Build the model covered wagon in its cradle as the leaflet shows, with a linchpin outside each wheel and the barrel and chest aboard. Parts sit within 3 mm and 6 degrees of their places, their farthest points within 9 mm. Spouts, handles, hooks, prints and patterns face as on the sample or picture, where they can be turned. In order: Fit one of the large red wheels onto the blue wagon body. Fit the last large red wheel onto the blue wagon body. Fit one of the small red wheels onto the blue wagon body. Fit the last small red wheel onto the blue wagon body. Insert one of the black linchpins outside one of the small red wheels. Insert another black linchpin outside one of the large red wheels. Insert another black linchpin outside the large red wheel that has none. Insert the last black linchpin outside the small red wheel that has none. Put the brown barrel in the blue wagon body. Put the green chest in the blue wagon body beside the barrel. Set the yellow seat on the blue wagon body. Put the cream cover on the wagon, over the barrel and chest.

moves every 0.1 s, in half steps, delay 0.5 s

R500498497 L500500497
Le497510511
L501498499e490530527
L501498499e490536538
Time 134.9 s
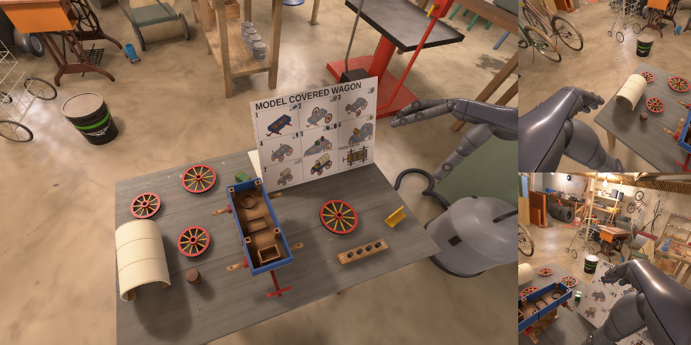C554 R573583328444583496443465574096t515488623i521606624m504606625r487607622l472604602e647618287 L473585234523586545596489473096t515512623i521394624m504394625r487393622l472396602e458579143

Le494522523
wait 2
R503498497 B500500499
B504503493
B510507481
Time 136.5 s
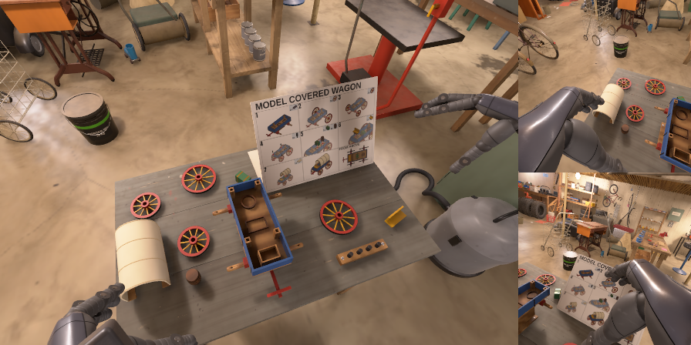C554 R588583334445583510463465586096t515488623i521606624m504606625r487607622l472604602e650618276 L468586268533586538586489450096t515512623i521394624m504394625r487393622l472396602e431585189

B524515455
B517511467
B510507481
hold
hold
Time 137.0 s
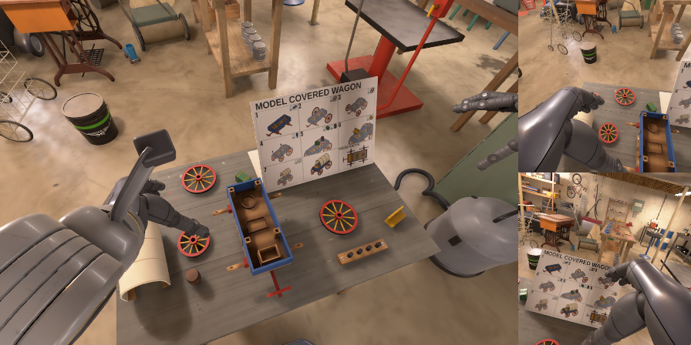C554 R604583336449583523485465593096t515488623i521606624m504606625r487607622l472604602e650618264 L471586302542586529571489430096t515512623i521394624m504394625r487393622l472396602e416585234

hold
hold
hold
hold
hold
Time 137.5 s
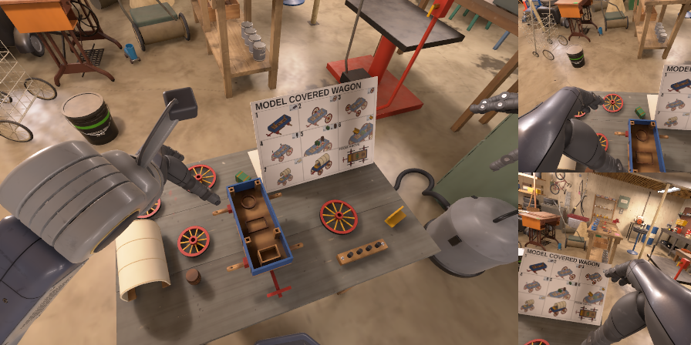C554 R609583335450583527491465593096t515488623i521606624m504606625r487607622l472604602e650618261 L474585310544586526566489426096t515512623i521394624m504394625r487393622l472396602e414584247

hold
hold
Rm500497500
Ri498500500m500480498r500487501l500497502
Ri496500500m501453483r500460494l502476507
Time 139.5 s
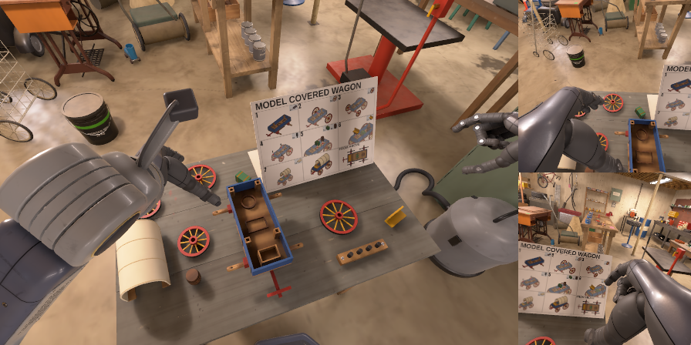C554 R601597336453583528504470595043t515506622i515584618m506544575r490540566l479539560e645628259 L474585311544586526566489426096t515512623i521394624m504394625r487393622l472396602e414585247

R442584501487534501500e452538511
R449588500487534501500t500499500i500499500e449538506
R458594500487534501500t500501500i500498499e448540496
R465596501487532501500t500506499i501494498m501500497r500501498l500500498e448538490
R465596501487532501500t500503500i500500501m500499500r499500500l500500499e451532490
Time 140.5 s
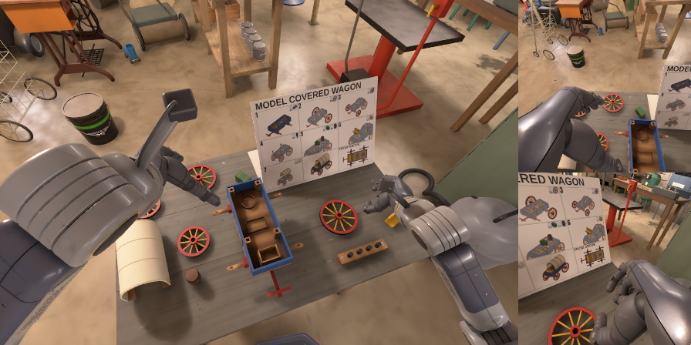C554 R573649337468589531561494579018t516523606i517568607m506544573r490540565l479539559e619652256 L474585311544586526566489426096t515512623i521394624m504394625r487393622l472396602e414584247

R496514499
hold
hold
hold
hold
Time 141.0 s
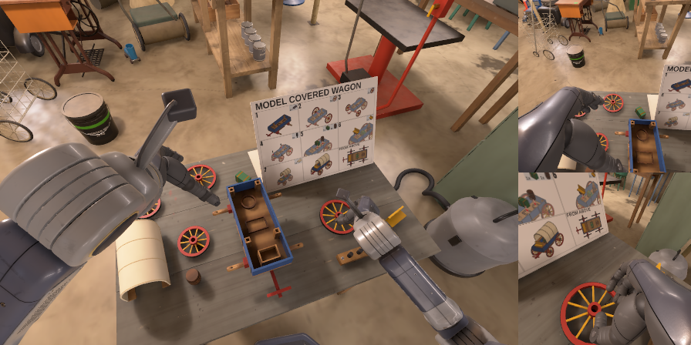C554 R565669337473591531575500567021t516522607i517571608m506544574r490540566l479539560e611656254 L474585311544586526566489426096t515512623i521394624m504394625r487393622l472396602e414585247

hold
R503496497
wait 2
R501518504499488501500
R500536508499478501500
R499540507500484500500
R496534504500494500500
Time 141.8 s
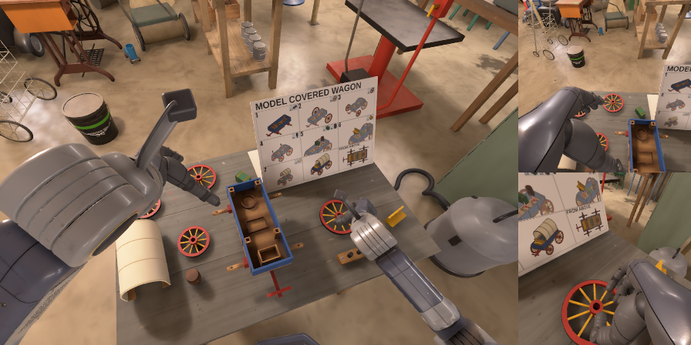C554 R566669337473591531575500567021t516522607i517571608m506544574r490540566l479539560e611656254 L474585311544586526566489426096t515512623i521394624m504394625r487393622l472396602e414585247

R494526503e501500499
R497518503
R499508501
hold
hold
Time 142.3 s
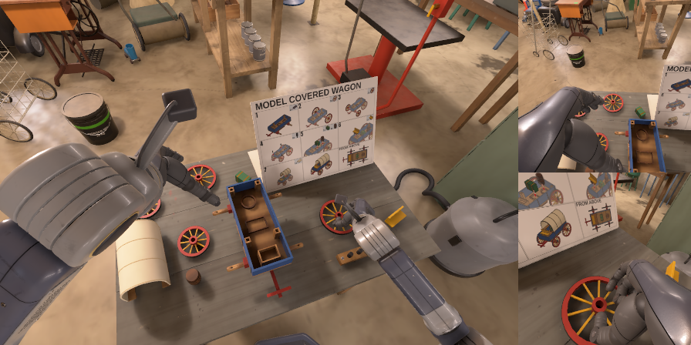C554 R565676339470591527567501574021t516522607i517571608m506544574r490540566l479539560e611657248 L474585311544586526566489426096t515512623i521394624m504394625r487393622l472396602e414585247

hold
Rt501505500i501495500
hold
Ri500495500
Ri500494499
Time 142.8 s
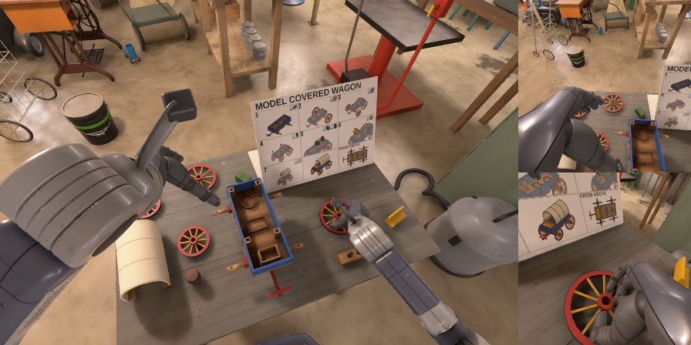C554 R564679340469591527567501574021t517522606i517572608m506544574r490540566l479539560e611657249 L474585311544586526566489426096t515512623i521394624m504394625r487393622l472396602e414585247

hold
Rt499497500i501494499
Ri501494499
Ri501494499
Ri501494499
Ri501494499
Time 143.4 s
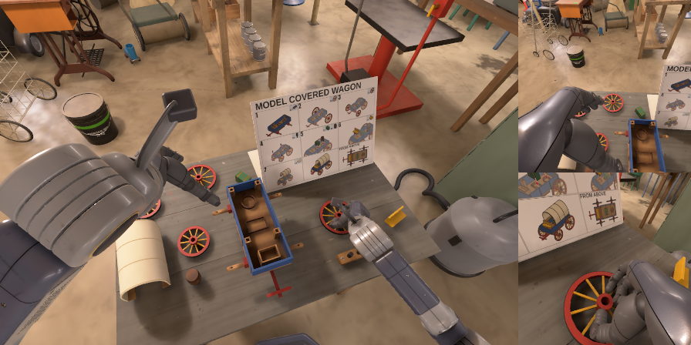C554 R564679340469591527567501574016t518526606i517569609m506544574r490540566l479539560e611657249 L474585311544586526566489426096t515512623i521394624m504394625r487393622l472396602e414585247

Ri501494499
Ri500493499
hold
Ri501493499
Ri501492498
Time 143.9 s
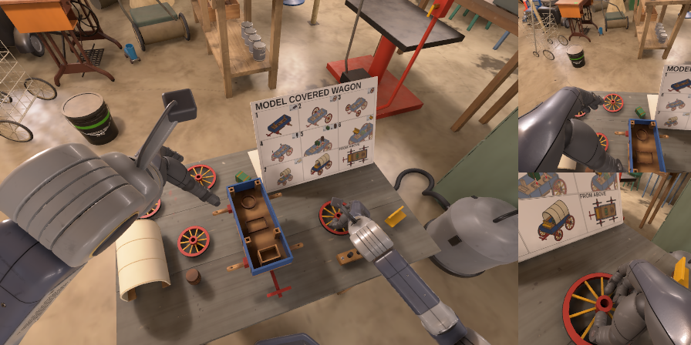C554 R565679340470591527567501574017t517522606i518565609m506544574r490540566l479539560e611657249 L474585311544586526566489426096t515512623i521394624m504394625r487393622l472396602e414585247

hold
Ri501492498
hold
Ri501492498
Ri501491498
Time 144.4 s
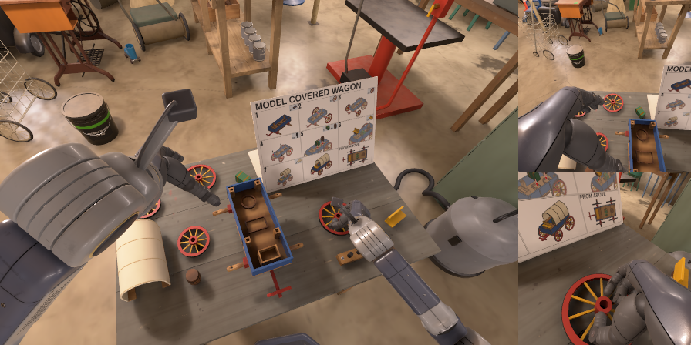C554 R565679340470591527567500574017t517522607i517564610m506544574r490540566l479539560e611657249 L474585311544586526566489426096t515512623i521394624m504394625r487393622l472396602e414585247

hold
hold
Ri502490497
hold
hold
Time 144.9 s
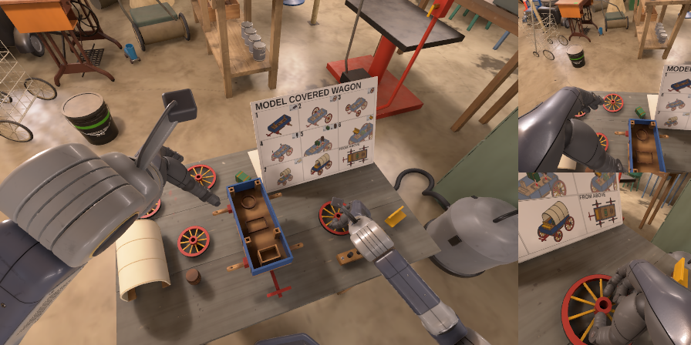C554 R565679340470591527567500574017t517521607i517563611m506544574r490540566l479539560e611657249 L474585311544586526566489426096t515512623i521394624m504394625r487393622l472396602e414585247

Ri501490496
hold
hold
hold
hold
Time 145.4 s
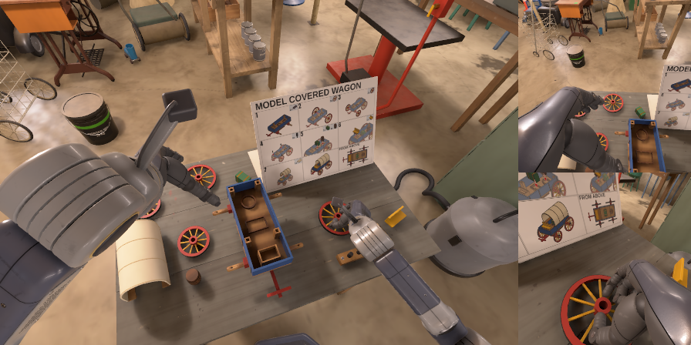C554 R565679340470591527567500574017t517521607i518562611m506544574r490540566l479539560e611657249 L474585310544586526566489426096t515512623i521394624m504394625r487393622l472396602e414585247

hold
Rt500504498i502492495
Rt500508498i503488493m500500497r500500497l500500498
Rt500513496i503484490
Rt500513495i503483490m500500497r500500497l501500497
Ri502487493m500500497r500500497
Rm500500497l501501498
Rm500500497r500500497l500500498
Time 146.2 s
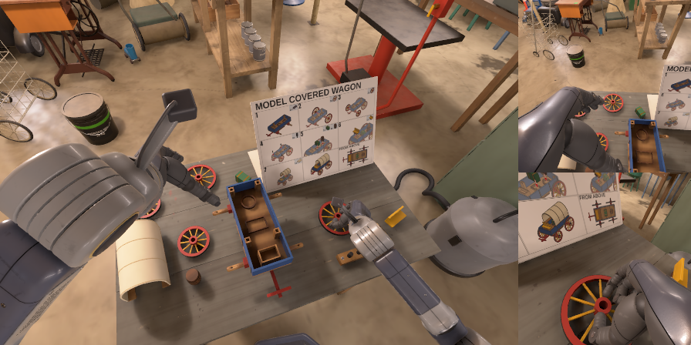C554 R565679340470591527567500574016t518522607i518562610m506544573r490540566l479539559e611657249 L474585310544586526566489426096t515512623i521394624m504394625r487393622l472396602e414585247

Ri503485492m500500497r500500497l500500498
R501498501497502503500
R501482504494502508500m500500497r500501497l500501498
R499468510492504514500
R493468513486506523500
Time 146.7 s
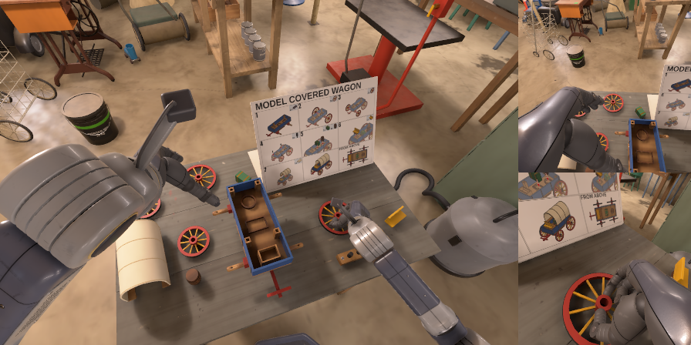C554 R564679340469591527567500575011t519526608i518560609m506544568r491540561l479540555e611657249 L474585310544586526566489426096t515512623i521394624m504394625r487393622l472396602e414585247

R487472518482508527500t499507495m500501498r499501499l500501498
R484476521482508527500
R482478521482508530500
R480482520482510530500r500501499
R477484520482510530500
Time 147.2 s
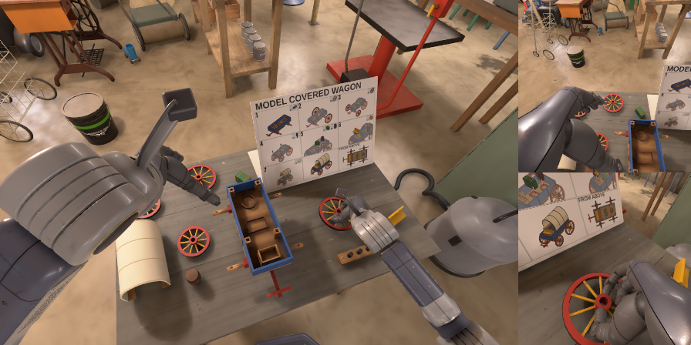C554 R563674342460589521568513572010t518527608i520561610m506544564r491541557l479541553e612655255 L474585311544586526566489426096t515512623i521394624m504394625r487393622l472396602e414585247

R476486518482508530500
R475486517483508528500e497482531
R475488514482508527500
R475488514480508528500
R470490513482510530500
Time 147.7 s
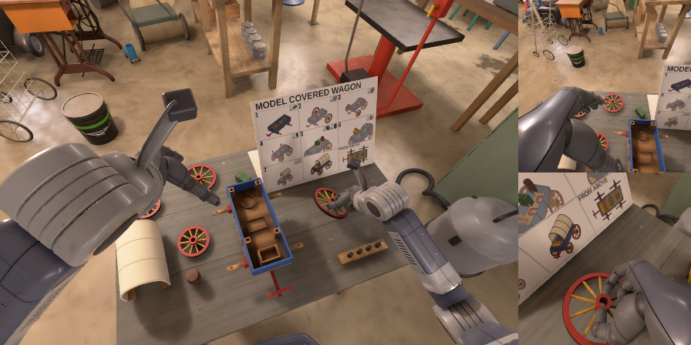C554 R556668347438578510566545560010t518527608i520561610m506545563r490542556l478541551e611650267 L474585311544586526566489426096t515512623i521394624m504394625r487393622l472396602e414585247

R470492510482510530500
R470494507483508528500
R467494504483508528500
R466496503482510530500
R467496501480510528500
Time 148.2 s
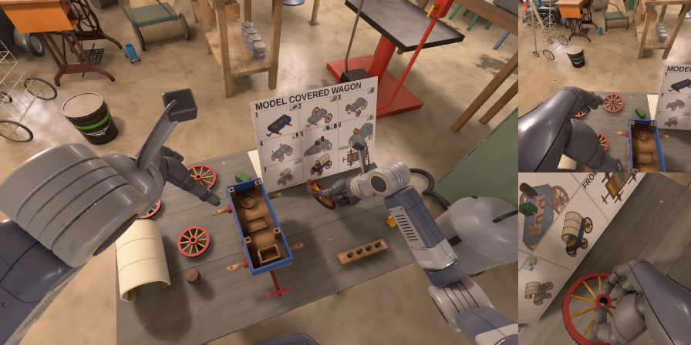C554 R548664352419559503554571544010t518527608i520561610m506545563r490542556l478541551e609647275 L474585311544586526566489426096t515512623i521394624m504394625r487393622l472396602e414585247

R466498497480508528500t501507494r500501500
R467498496483508528500
R466500494483508528500
R466500492482508530500
R466502489482510527500
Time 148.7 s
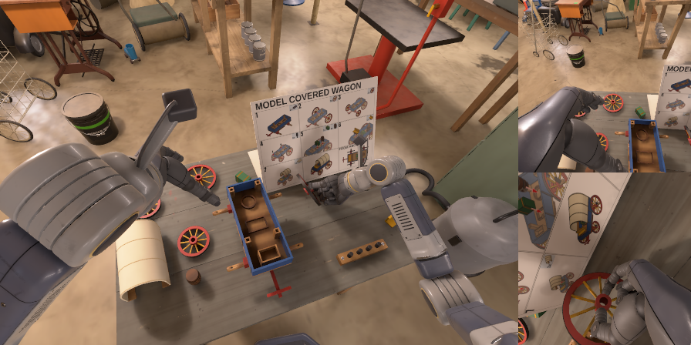C554 R538662353406535502535590525010t518527608i520561610m506545563r490542556l478541551e604647277 L474585311544586526566489426096t515512623i521394624m504394625r487393622l472396602e414585247

R466502489484508524500e490508490
R469500489489506520500
R480500492493504513500
R492500494
R499500496499500501500
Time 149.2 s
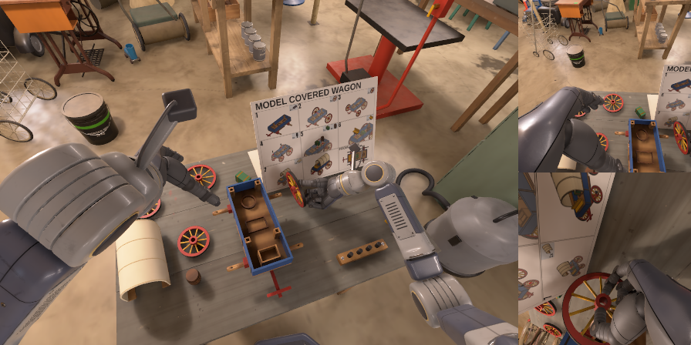C554 R528661352401510507510599506010t519527608i520561610m506545563r490543556l478541551e600650274 L474585311544586526566489426096t515512623i521394624m504394625r487393622l472396602e414585247

hold
hold
R500498492501500496500
R499496487503502494500
R499496490
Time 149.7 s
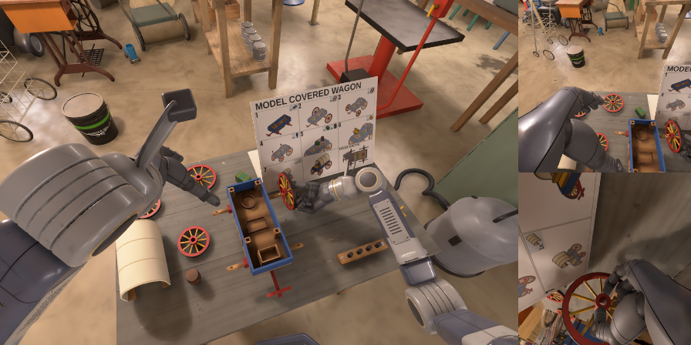C554 R523661351400500509500600500010t519527608i520561610m506545563r490543556l478541551e598651273 L474585311544586526566489426096t515512623i521394624m504394625r487393622l472396602e414585247

hold
hold
R499498501500498497500
R499498504
R499498501501498499500
R500498500
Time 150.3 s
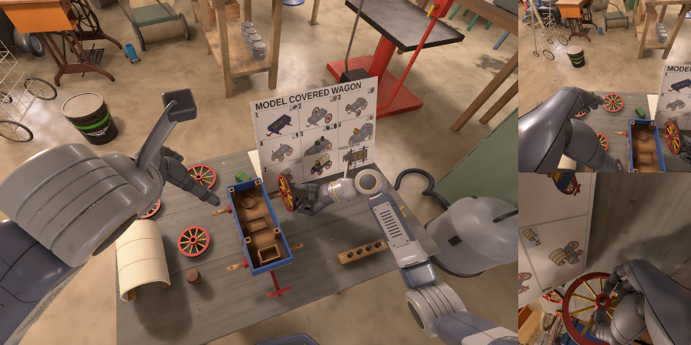C554 R522661349401502510502600501010t519527608i520561610m506545563r490543556l478541551e598652271 L474585311544586526566489426096t515512623i521394624m504394625r487393622l472396602e414585247

hold
hold
hold
R501500493500502500500
R500502489499502501500
